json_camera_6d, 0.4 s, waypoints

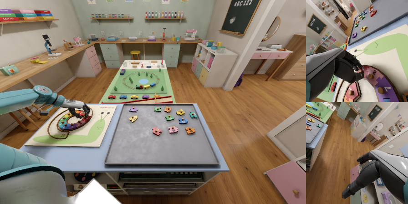R 521 225 10, 0 76 65, 49 -57 66, 96, tips 15 -12 123, 21 106 124, 4 106 125. L -437 87 642, 2 76 65, -87 33 -37, 14, tips 15 -31 124, 24 -59 125, 6 -61 126. Base. Head 29 41. Camera 529, 0 -76 -65
{"right": {"position": [0.521, 0.225, 0.010], "rotation": [-0.871, -0.321, 0.372, 0.491, -0.569, 0.660], "gripper": 0.096, "thumb": [0.015, -0.012, 0.123], "index": [0.021, 0.106, 0.124], "middle": [0.004, 0.106, 0.125]}, "left": {"position": [-0.437, 0.087, 0.642], "rotation": [0.496, 0.555, -0.668, -0.868, 0.335, -0.367], "gripper": 0.014, "thumb": [0.015, -0.031, 0.124], "index": [0.024, -0.059, 0.125], "middle": [0.006, -0.061, 0.126]}, "base": [0.000, 0.000, 0.000], "head": [0.514, 0.710]}

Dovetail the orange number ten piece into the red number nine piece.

{"right": {"position": [0.521, 0.225, 0.010], "rotation": [-0.871, -0.320, 0.373, 0.491, -0.567, 0.661], "gripper": 0.096, "thumb": [0.015, -0.012, 0.123], "index": [0.021, 0.106, 0.124], "middle": [0.004, 0.106, 0.125]}, "left": {"position": [-0.384, 0.073, 0.621], "rotation": [0.496, 0.559, -0.665, -0.868, 0.324, -0.376], "gripper": 0.023, "thumb": [0.015, -0.027, 0.124], "index": [0.024, -0.066, 0.125], "middle": [0.006, -0.066, 0.126]}, "base": [0.000, 0.001, 0.000], "head": [0.503, 0.710]}
